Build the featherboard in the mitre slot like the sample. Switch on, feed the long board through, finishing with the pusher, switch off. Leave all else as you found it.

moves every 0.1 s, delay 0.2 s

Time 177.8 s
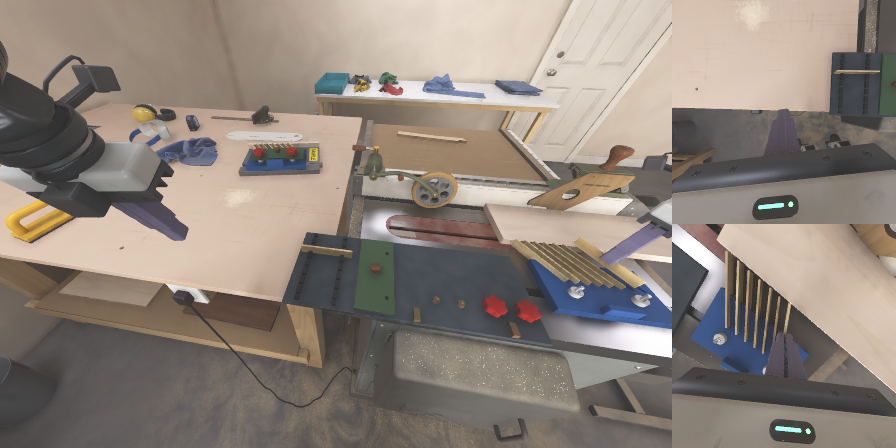C544 R657607329498600506593500536003e635544253 L438572315500595531600499500000e374534262 E500544

R500506500
R500504499
R500502498
R501501498
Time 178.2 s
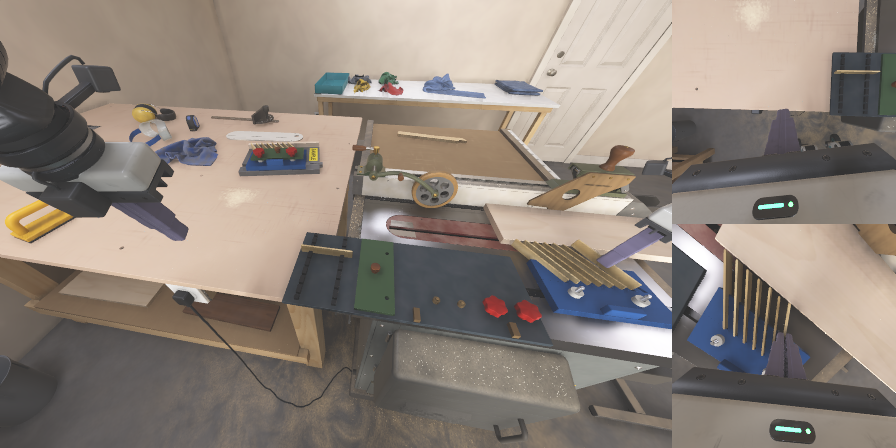C544 R657609328497600507593500536003e636545252 L438572315500595531600499500000e374534262 E500544

R501501498499500500500
R500501499
R500503500497500499500
R500506500495500498500
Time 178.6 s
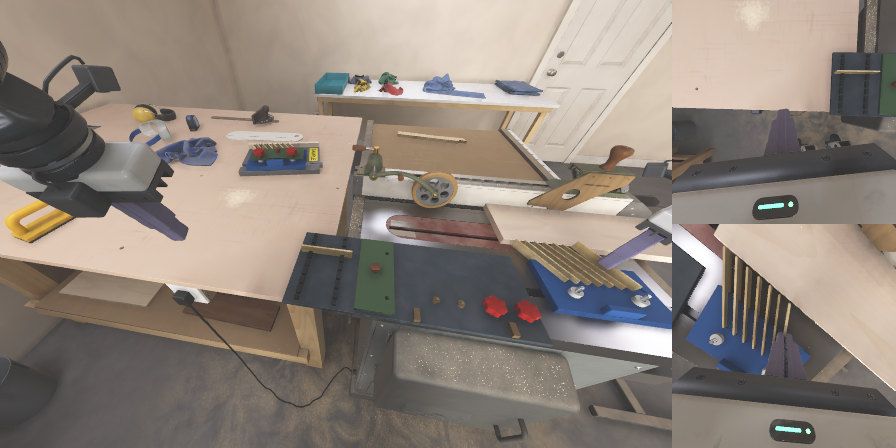C544 R657610328497600507593500537003e636545251 L438572315500595531600499500000e374534262 E500544

R500507500496500498500
R499506500497500499500
R500504500
R500503500499500500500
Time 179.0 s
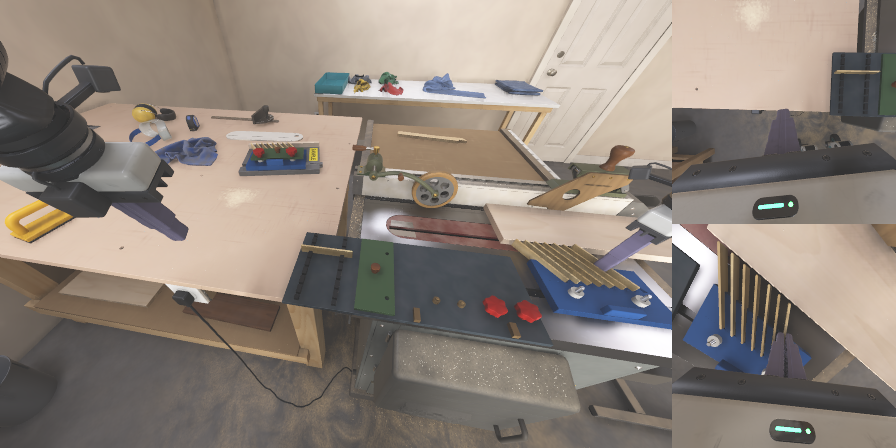C544 R657612328500600502593500537003e634545255 L438572315500595531600499500000e374534262 E500544

hold
hold
hold
R500500500500500500510
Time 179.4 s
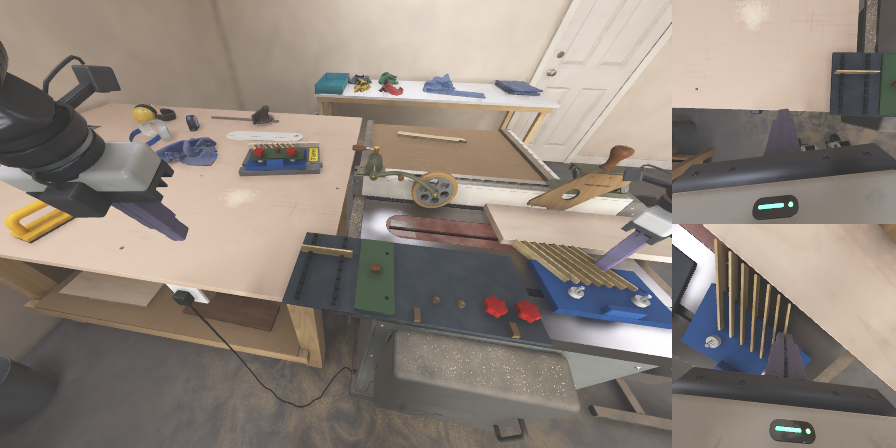C544 R657613328500600500593500537003e634546257 L438572315500595531600499500000e374534262 E500544

R500500500500500500507
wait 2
R499493500
R499479500
R499475500
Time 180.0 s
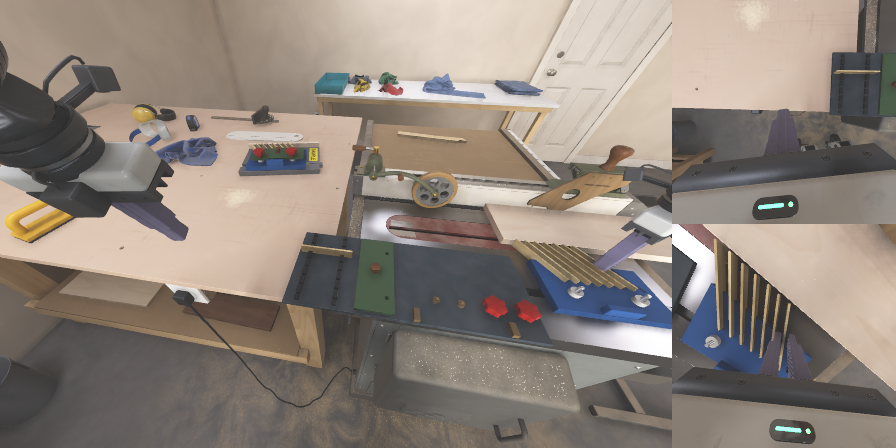C544 R657613328500600500593500537012e634546257 L438572315500595531600499500000e374534262 E500544

R500486500
hold
hold
hold
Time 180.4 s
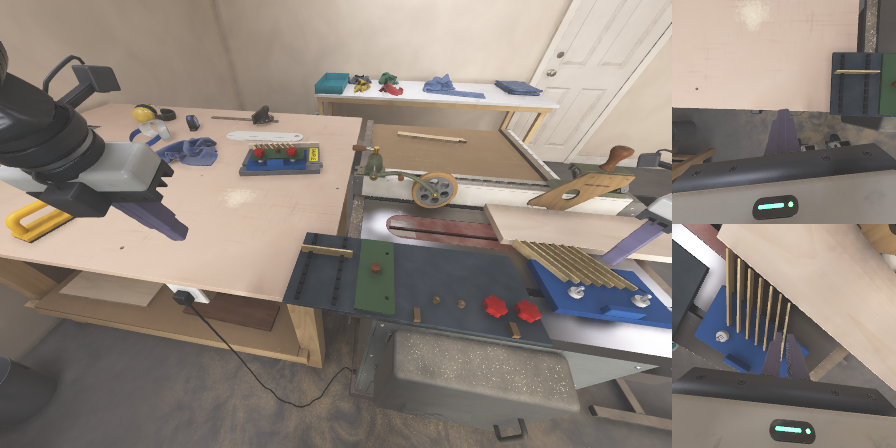C544 R657605328500600500593500537009e634544257 L438572315500595531600499500000e375534262 E500544

hold
hold
hold
R493487500500499500506
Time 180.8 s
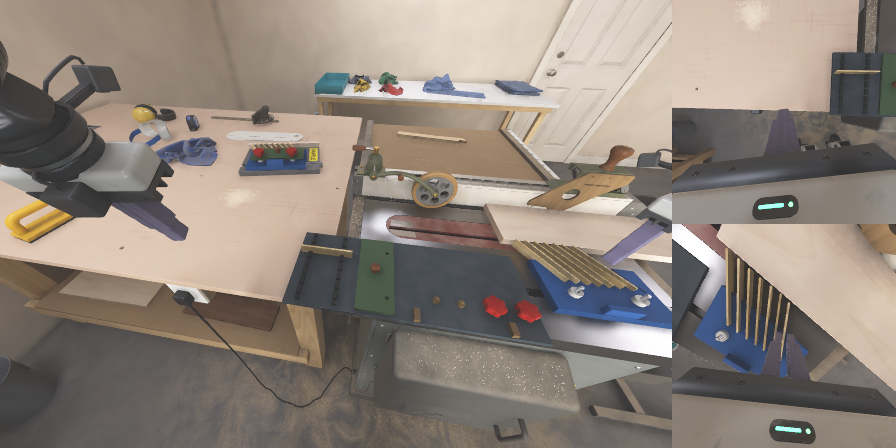C544 R657605328500600500593500537009e634544257 L438572315500595531600499500000e374534262 E500544

R483476501500497500500
R464481503500494500500
R447492504500490500500
R438498504500488500500e501500499
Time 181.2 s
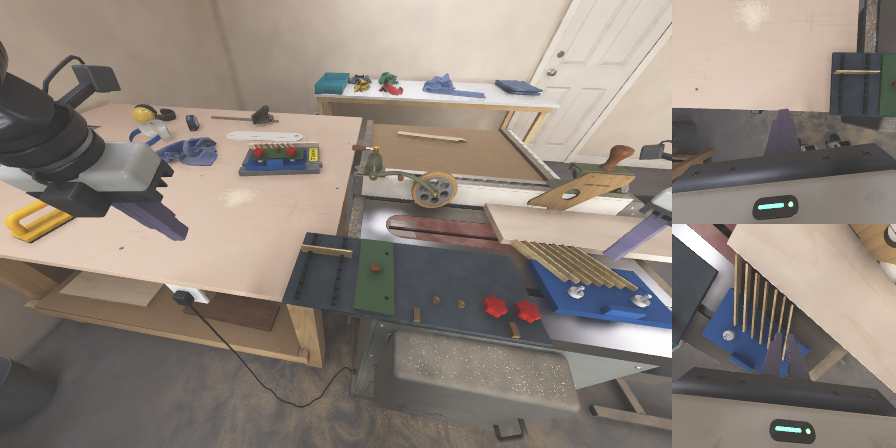C544 R655602328500600500593500538009e634543256 L438572315500595531600499500000e374534262 E500544

R435500504500488501500e499498504
R434500505500488501500
R434500505499488501500
R433501505499488501500
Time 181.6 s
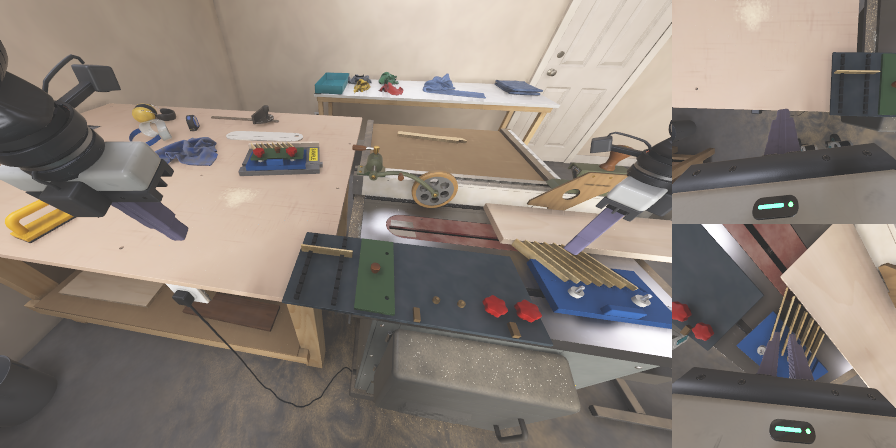C544 R628598330501600501585499553015e634542256 L438572315500595531600499500000e374534262 E500544

R434501504500488501500
R435500504500487501500
R435499504500487501500e481500529
R434500505500488501500e477499531
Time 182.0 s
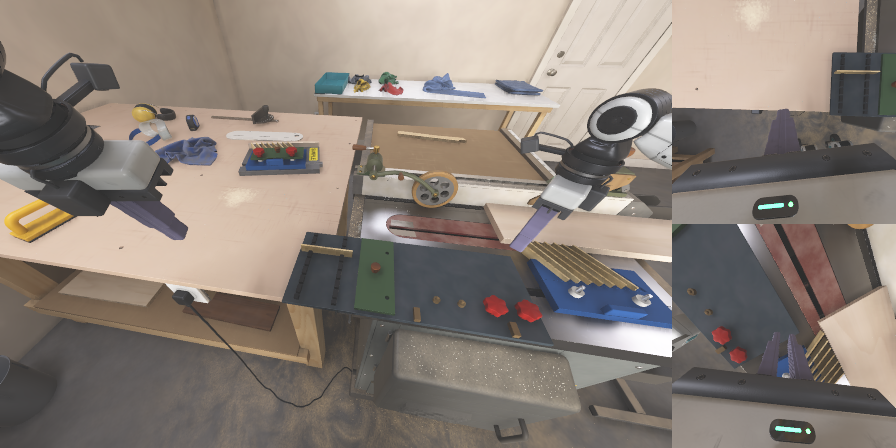C544 R603598332500600500575500566015e630543264 L438572315500595531600499500000e375534262 E500544

R434500505500488501500e472501533
R435500504500488500500e468500534
R435500504500488500500
R435500505500488501500
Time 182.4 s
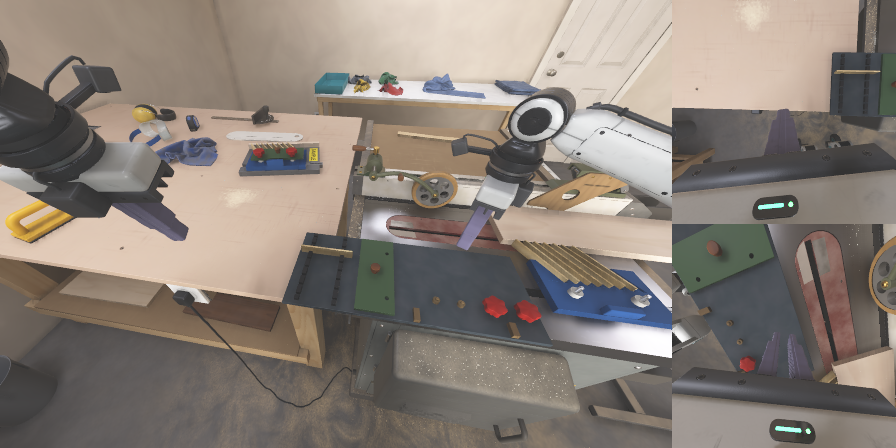C544 R570598334500600500559500581015e619545278 L438573315500595531600500500000e374534262 E500544

R435499505500488501500
R435500505500488501500
R435500505500488501500
R435500505501488500500e448494519
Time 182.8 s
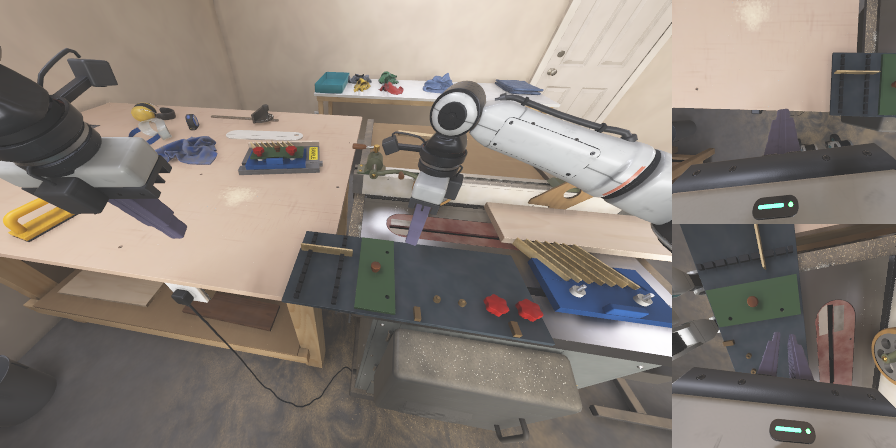C544 R541597336500600500543500590015e601543293 L438571315500595531600499501000e375534262 E500544

R436499505501488500500
R438499504501488501500
R445502504500489501500
R465509503501493501500
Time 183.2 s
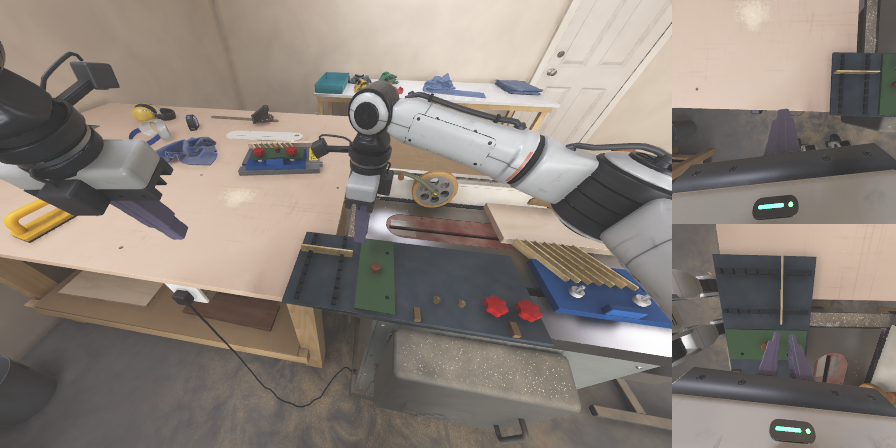C544 R513597338500600500526500597015e577542302 L438572315500595531600500500000e375534262 E500544

R485514502
R497511501
hold
R500500500500500500500
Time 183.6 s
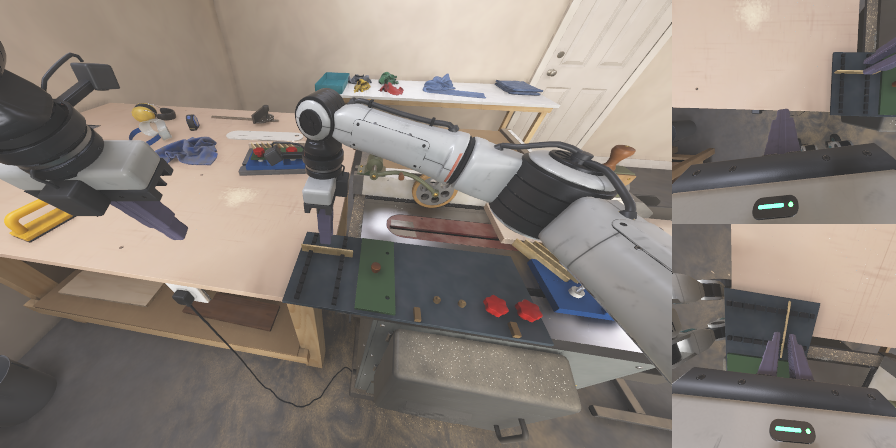C544 R497601339500600500515500599015e562543303 L438572315500595531600499500000e375534262 E500544

hold
hold
hold
hold
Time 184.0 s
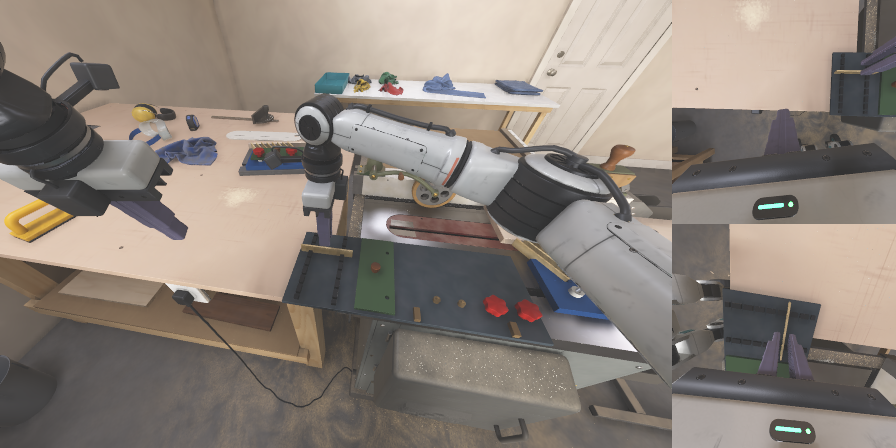C544 R496601339500600500515500599015e562543303 L438572315500595531600499500000e374534262 E500544

R500510501
R500519502
R500522501
R499520500
R499512500
hold
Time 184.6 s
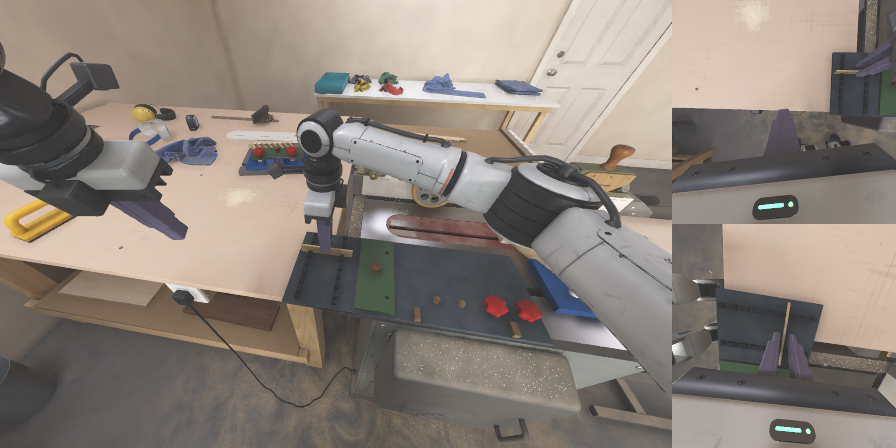C544 R496608339500600500515500599015e562547303 L438572315500595531600499500000e374534262 E500544

hold
hold
R500500500500500500485
hold
hold
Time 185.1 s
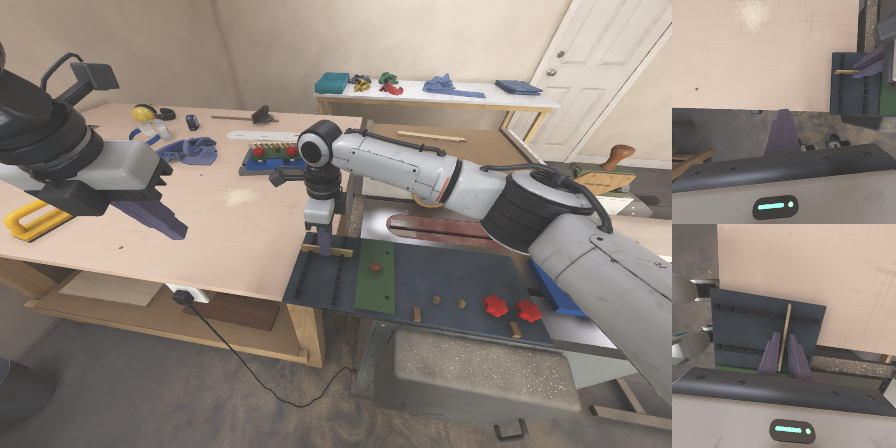C544 R496611339500600500515500599015e562548303 L438572315500595531600499500000e374534262 E500544

hold
R501492500
R501479500e501487501
R510474499500502500500e510484501
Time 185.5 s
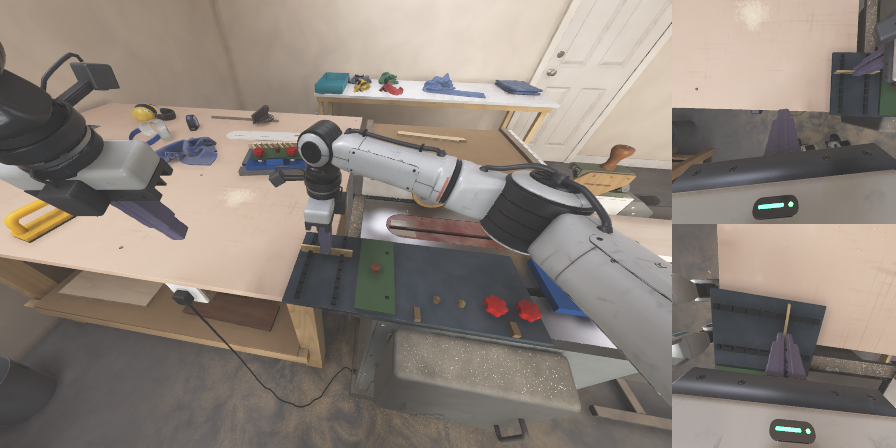C544 R496611339500600500515500599003e562548303 L438572315500595531600499500000e375534262 E500544

R526479498500505500500e525488500
R544488497499508500500
R557495496499510500500
R563499496499511500500
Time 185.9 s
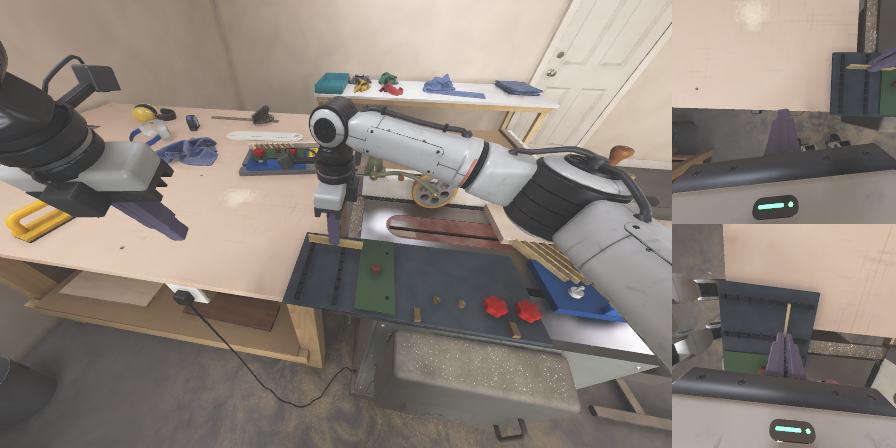C544 R504602339500600501520499598003e567543303 L438572315500595531600499500000e375534262 E500544

R565501495499512500500
R565501495499512499500
R564500495500511499500e548498476
R564500495500511499500
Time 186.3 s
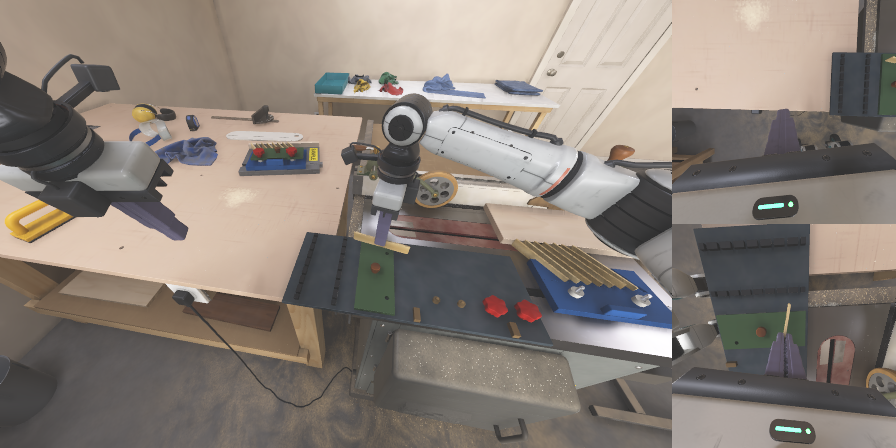C544 R532601337499600500537500593003e591545297 L438572315501595531600499500000e374534262 E500544

R565500495499512500500
R565500496499512500500
R564501496499511499500
R564500496500511499500
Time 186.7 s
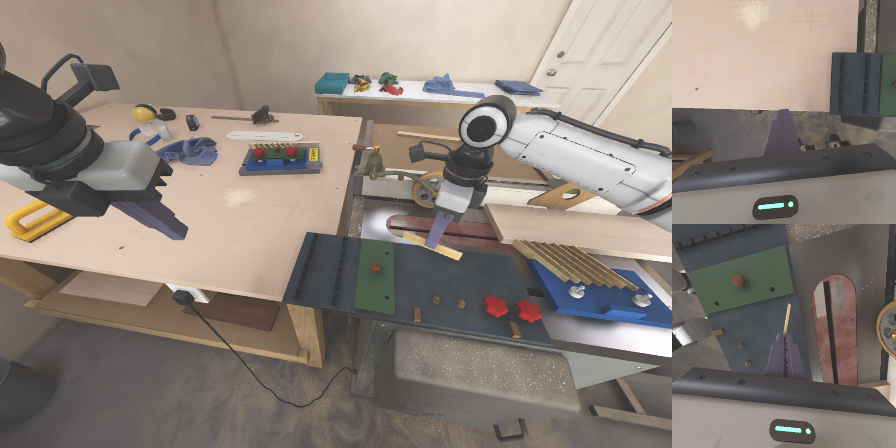C544 R560601335499600500553500585003e612545285 L438572315501595531600499500000e374534262 E500544

R564500496500512499500e527495467
R565500495500512500500
R565500496500512500500
R564500496500512499500
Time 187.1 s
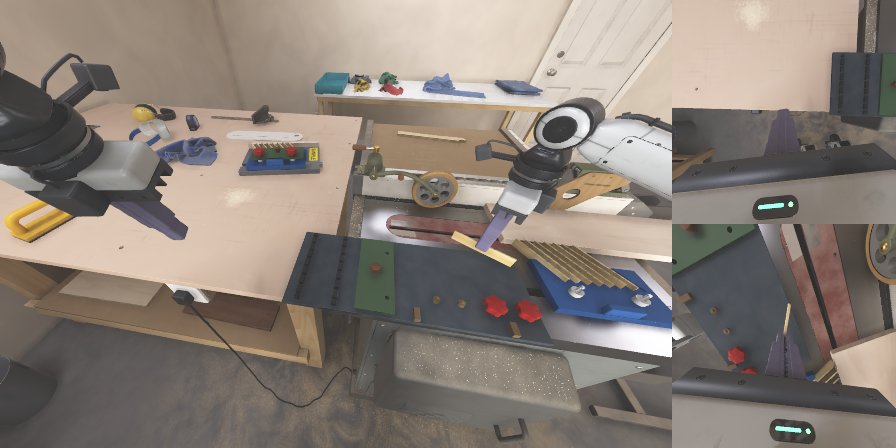C544 R585601333500600500565500576003e626544271 L438572315501595531600499500000e374534262 E500544

R564500496500511499500
R565500495500511499500
R565500496500512499500
R564500496500512499500e504496492
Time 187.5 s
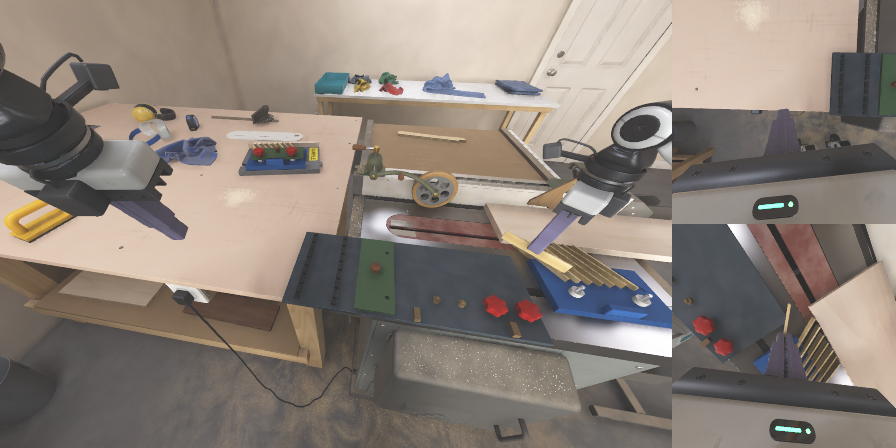C544 R613601331499600500578501563003e633544259 L438572315501595531600499500000e375534262 E500544

R564500496500512499500e502494495
R563500496500511499500
R560500497500510499500
R546505498501508499500
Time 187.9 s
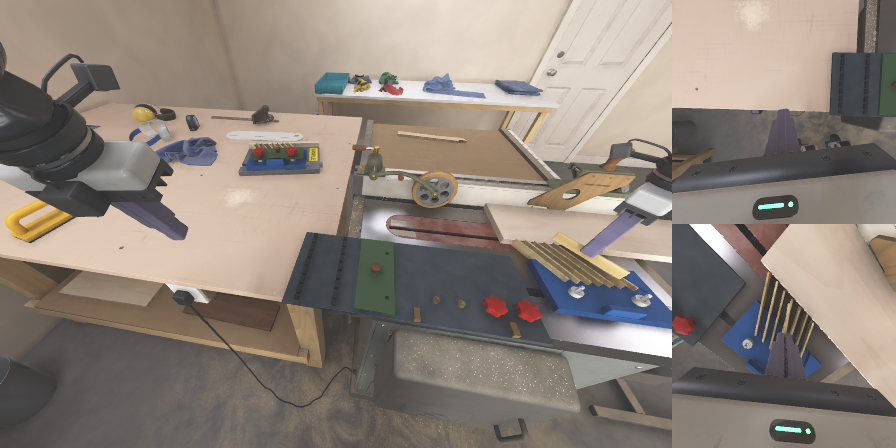C544 R645601329499600500589501546003e634542255 L438572315500595531600499500000e374534262 E500544

R525512500501505498500
R510512500500502498500
R502506501
hold
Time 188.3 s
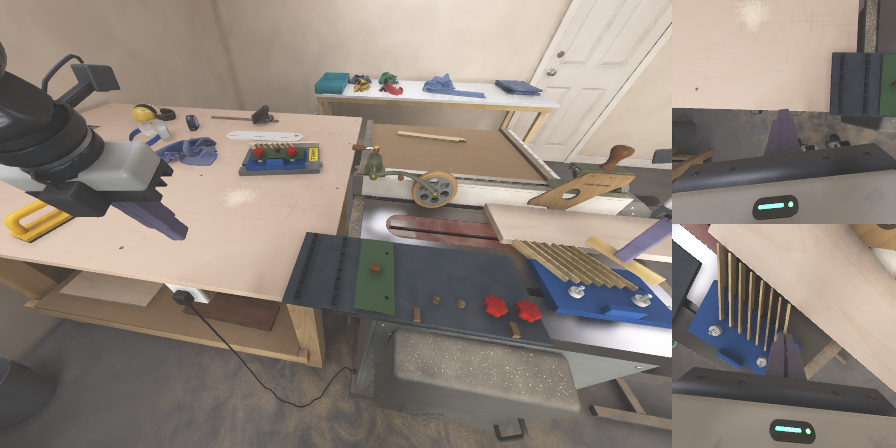C544 R662604328500600500593500536003e633543259 L438572315500595531600499500000e374534262 E500544

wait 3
R500500500
hold
hold
R500502500502500501500
R499504500504500502500
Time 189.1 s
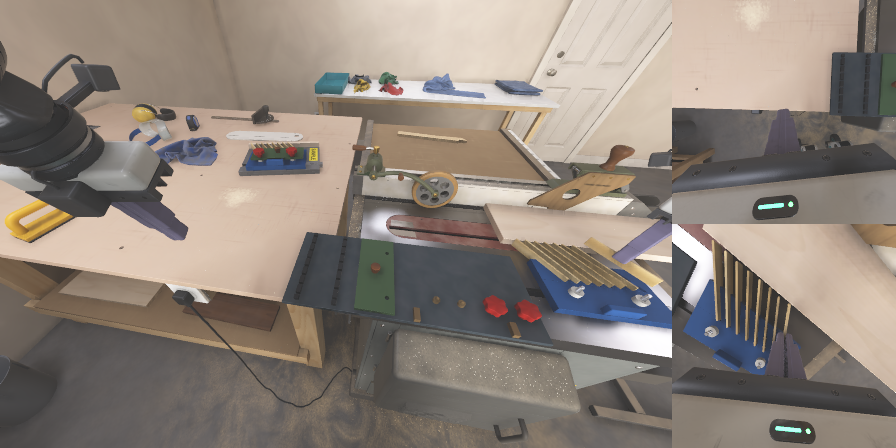C544 R662605328500600500593500536003e633543259 L438572315500595531600499500000e374534262 E500544

R499504500505500502500
R499504500505500502500
R499505500
R500506499501500501500
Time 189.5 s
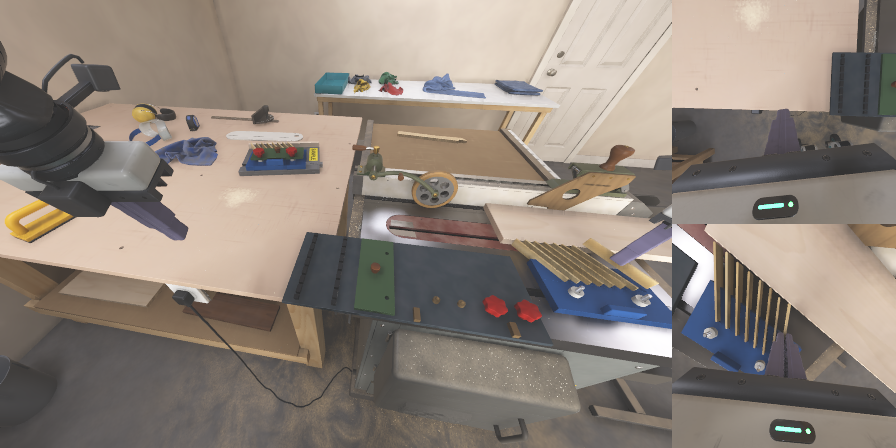C544 R662607328498600506593500536003e634544256 L438572315500595531600499500000e374534262 E500544

R500505500
R501503499
R500502498
R501501497
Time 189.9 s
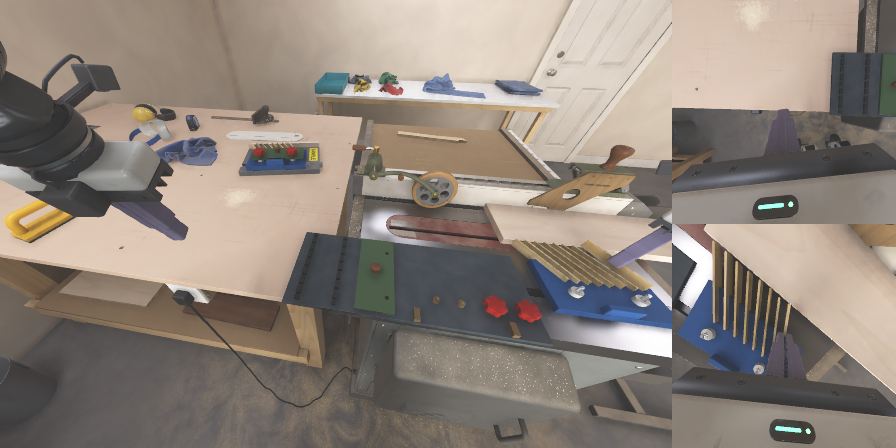C544 R662609328497600508593500537003e635544254 L438572315500595531600499500000e374534262 E500544

R500501498499500500500
R500502499498500500500
R499504500497500499500
R499506500496500498500
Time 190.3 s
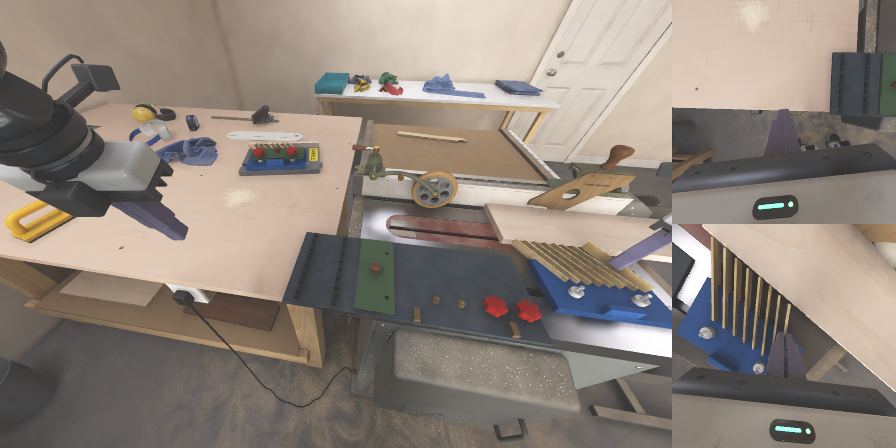C544 R662609327497600507593500537003e635545253 L438572315500595531600499500000e374534262 E500544

R499507500496500499500
R499506500497500499500
R499505500498500500500
R499503500499500500500
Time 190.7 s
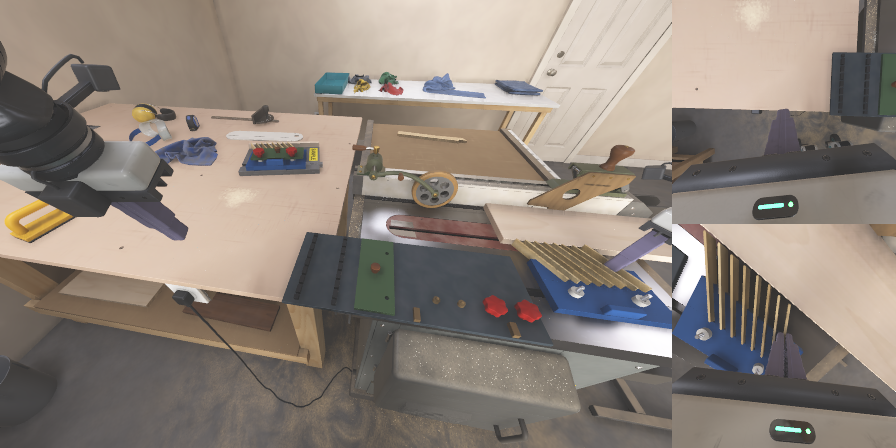C544 R662611327499600502593500537003e634545257 L438572315500595531600499500000e374534262 E500544

hold
hold
hold
R499500500500500500510
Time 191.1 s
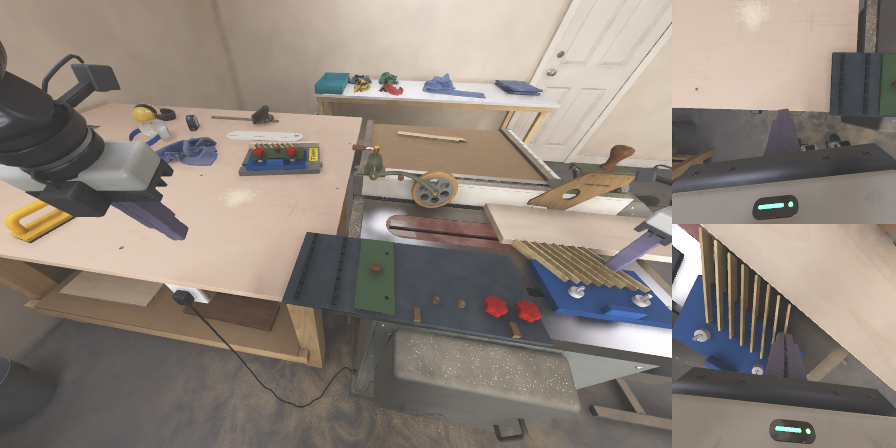C544 R662613327500600500593500536003e633546258 L438572315500595531600499500000e374534262 E500544

R499500500500500500507
hold
R499500500500500501500
R499501500
hold
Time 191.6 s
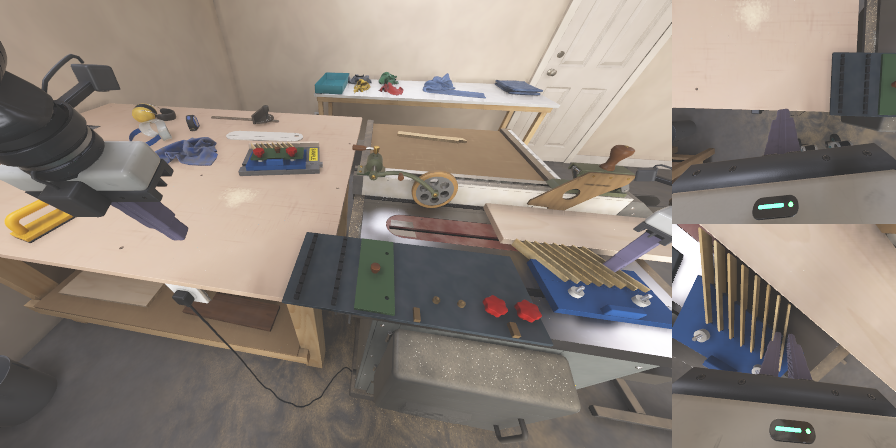C544 R662613328501600500593499536012e633546258 L438572315500595531600499500000e374534262 E500544

R500493500
R500479500
R500477500
R500488500
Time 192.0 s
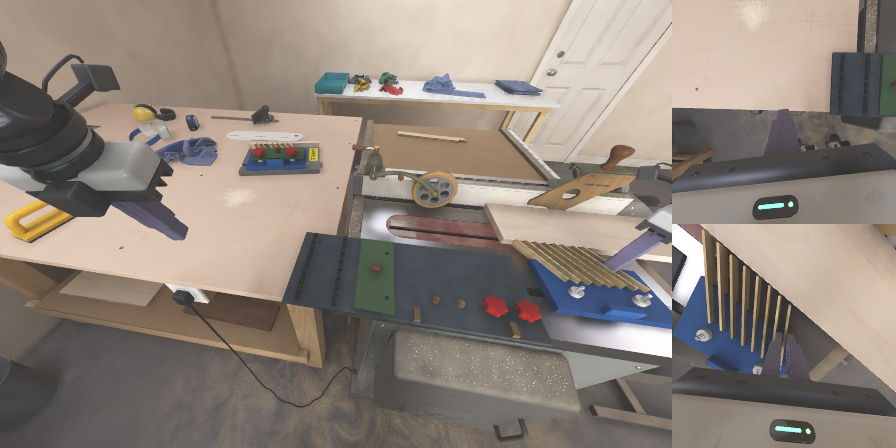C544 R662611327500600500593500536009e633545258 L438572315500595531600499500000e374534262 E500544

hold
hold
R500500500
R497493500500500500525
R492480500500499500500
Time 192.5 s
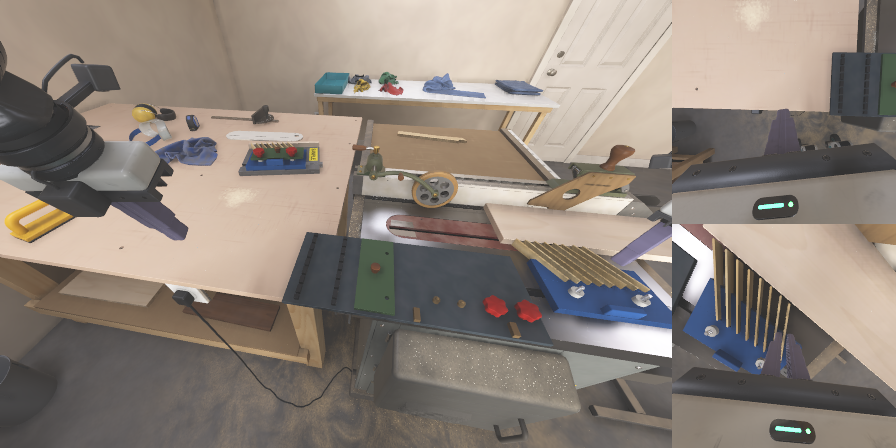C544 R662606328500600500593500536009e633544258 L438572315500595531600499500000e374534262 E500544

R480477500500496500500
R462485499500491500500
R448494499500488500500
R441499499499487500500e504498492
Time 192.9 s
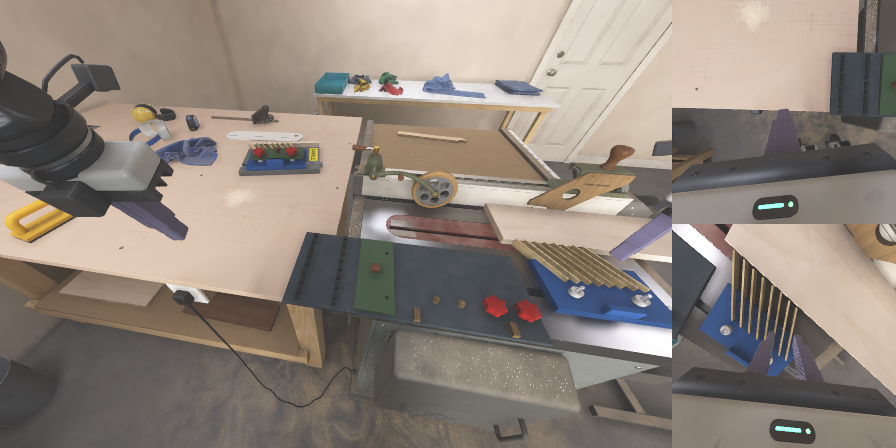C544 R655599328500600501591500541034e634542257 L438572315500595531600499500000e374534262 E500544

R438500499499487501500
R437500499500486501500
R438501499500486501500
R438500500500487501500
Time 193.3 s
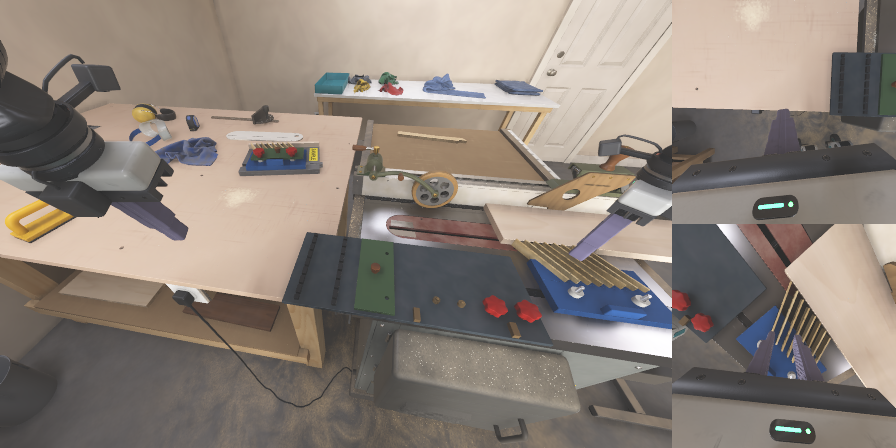C544 R630598327501600500582499558034e635542253 L438572315500595531600499500000e375534262 E500544

R437500500499487501500
R437501499499486501500e490500522
R438500499500486501500e487499525
R439499500500487501500e484501528
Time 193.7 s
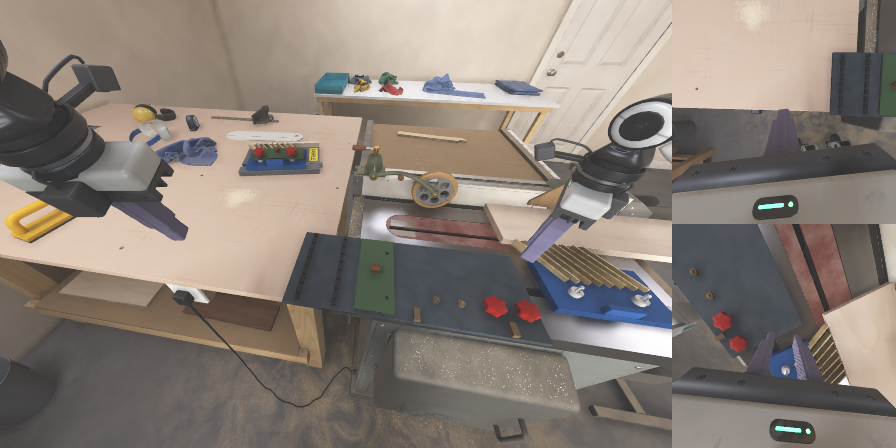C544 R602598327501600500568499573034e633543258 L438572315500595531600500500000e374534262 E500544

R438500500500487501500e481502530
R438500499500486501500e477502532
R439500499500486501500e473502533
R439500499500487501500e470500533
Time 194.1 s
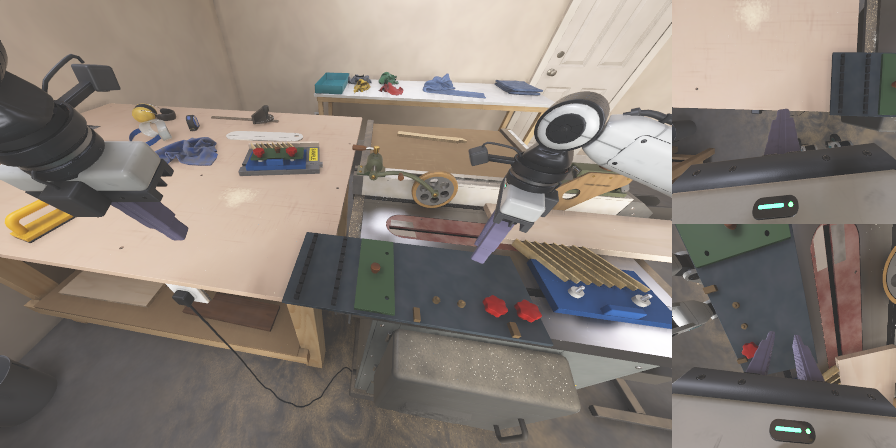C544 R575598326500600500551499586034e626543270 L438572315500595531600500500000e374534262 E500544

R438500499500487501500
R439500500500487500500
R440500500500487500500
R442500499500487501500
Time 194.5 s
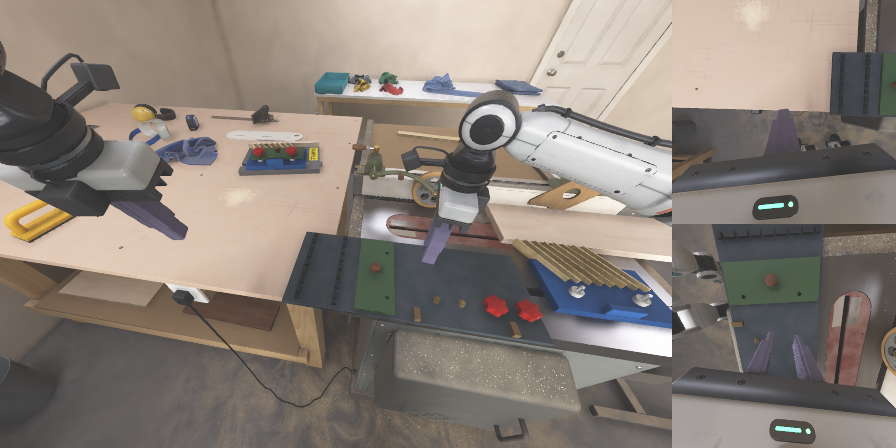C544 R548597326500600500533500594034e613543285 L438572315500595531600499501000e375534262 E500544

R455503499500490501500
R474509500500494501500
R489510500
R497506500
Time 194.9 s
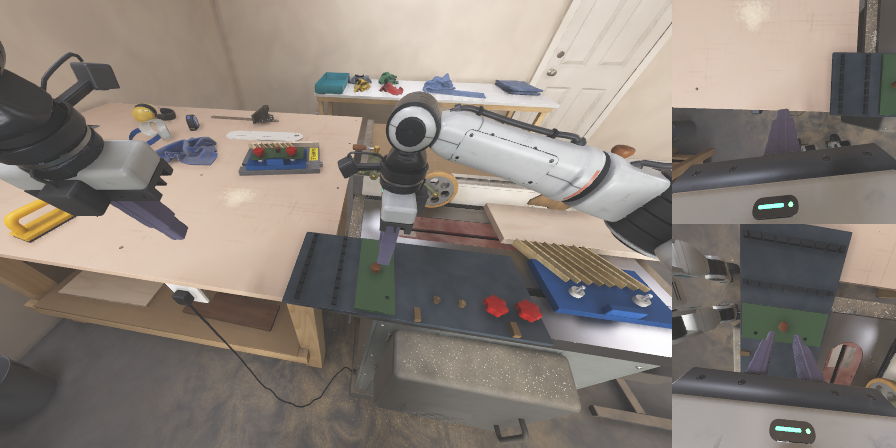C544 R526598325500600500516500599034e595544296 L438572315500595531600499501000e375534262 E500544

hold
hold
hold
hold
hold
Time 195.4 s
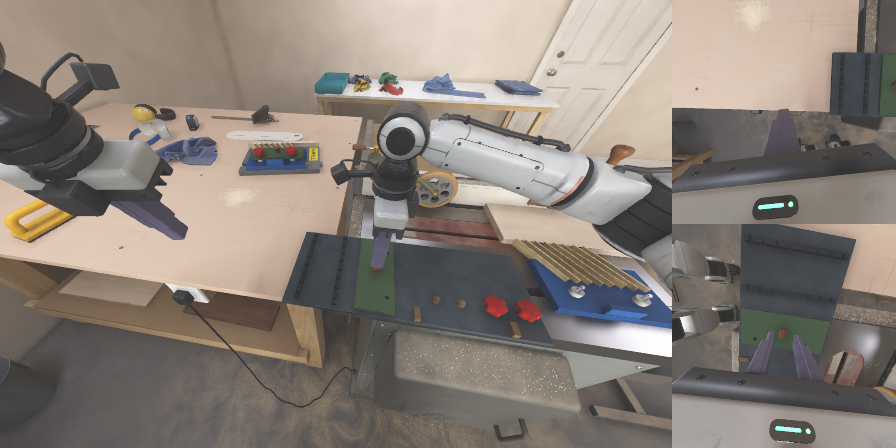C544 R525601325500600500515500599034e593545297 L438572315500595531600499500000e375534262 E500544

hold
R500512500
R501523500e501506499
R501527500500500499500e502510498
R501523500e502510498
R500515499
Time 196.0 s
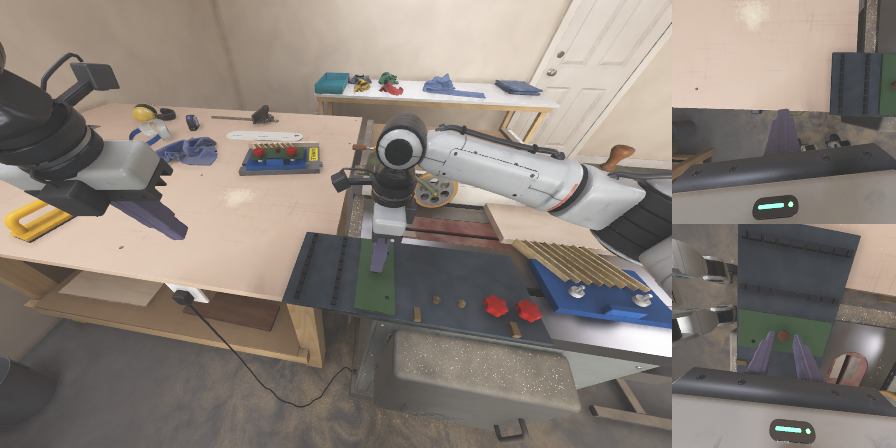C544 R525604325499600500516500599034e594547296 L438572315500595531600499500000e375534262 E500544

hold
hold
hold
R500500500500500500466
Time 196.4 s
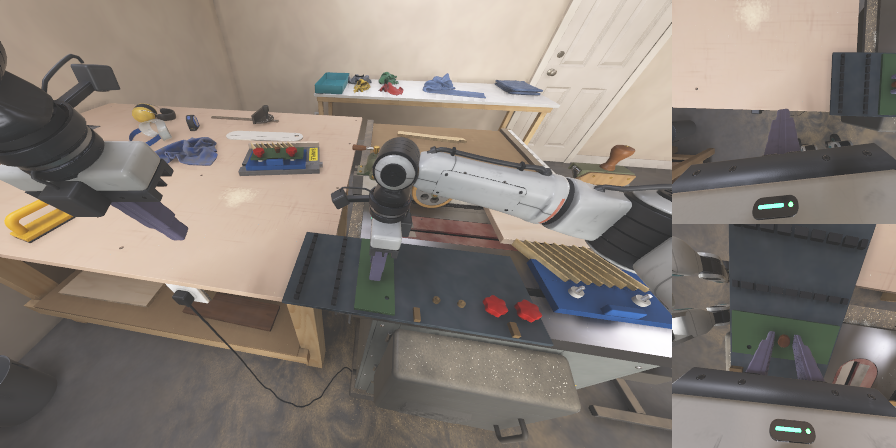C544 R525612325500600500516500599034e594550296 L438572315500595531600499500000e374534262 E500544

hold
hold
hold
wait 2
R500493500
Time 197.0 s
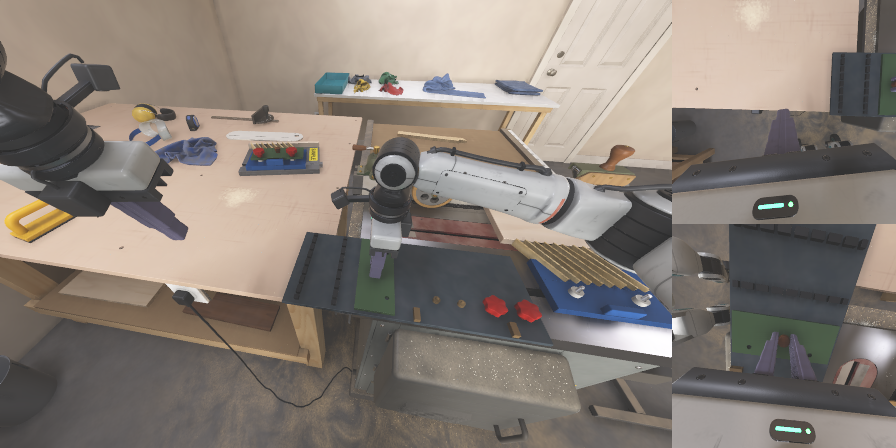C544 R525612325500600500516500599020e594550296 L438572315500595531600499500000e374534262 E500544

R500480500
R503470500501501500500
R507468499500502500500
R521475499500507500500
R539486497500515500500
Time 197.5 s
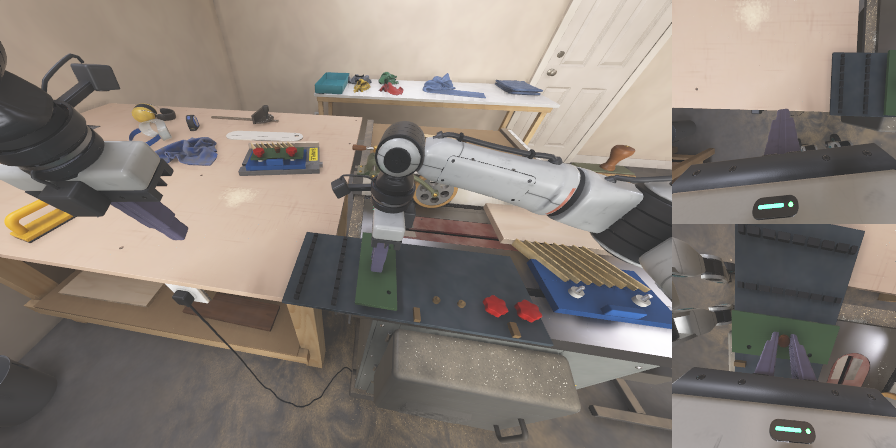C544 R525605325500600500516499599020e594547296 L438572315500595531600499500000e375534262 E500544

R552494495500520500500
R559498495499522500500
R560500495499523500500e541497467
R560500495500523500500
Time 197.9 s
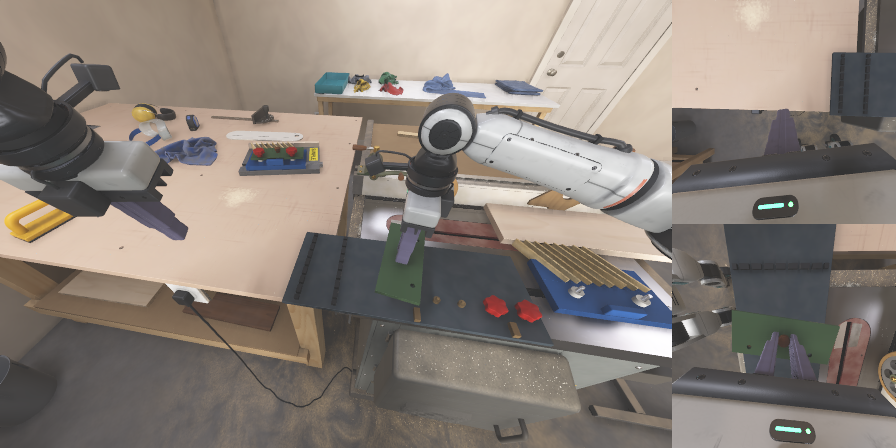C544 R540598324500600501535499594020e606544290 L438572315500595531600499500000e374534262 E500544

R560500495500522499500
R561500495499522499500
R561500494499522500500
R561499494500522500500
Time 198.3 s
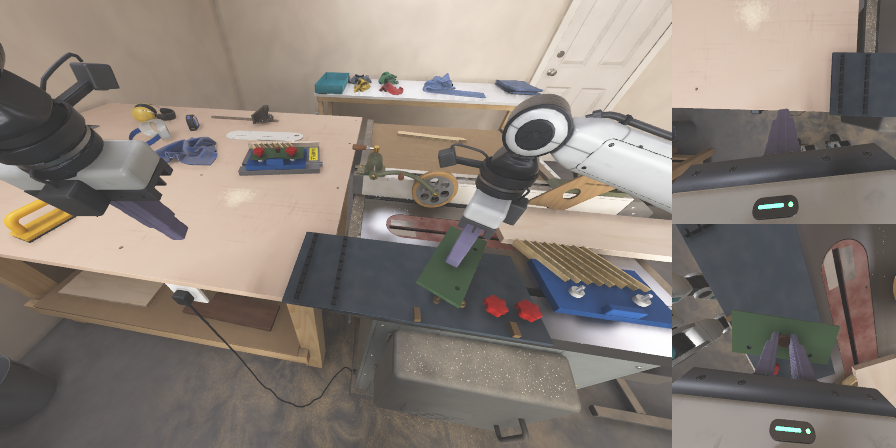C544 R564597322500600501562500579020e623544274 L438572315501595531600499500000e374534262 E500544

R560499495500522499500
R560500495500523499500
R560500495500523499500
R561500495500522499500e510494474
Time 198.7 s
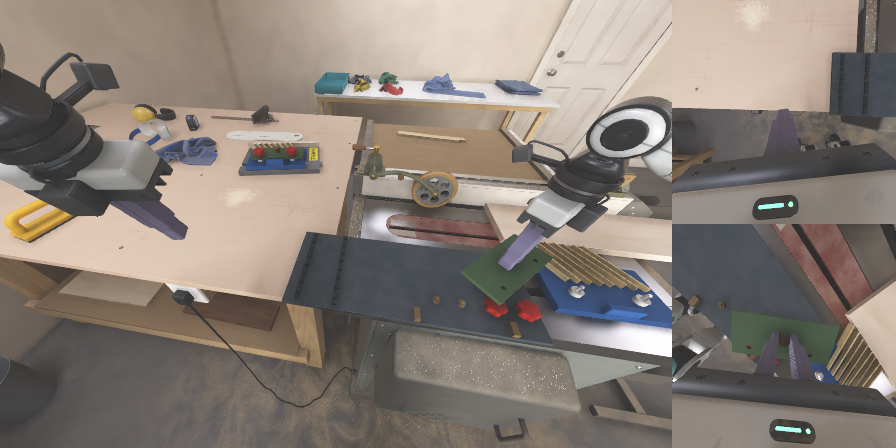C544 R594597320499600500587500550020e634543257 L438572315501595531600499500000e374534262 E500544

R561500495500522499500
R560499496501522500500
R558499496500522500500
R555500495500520499500
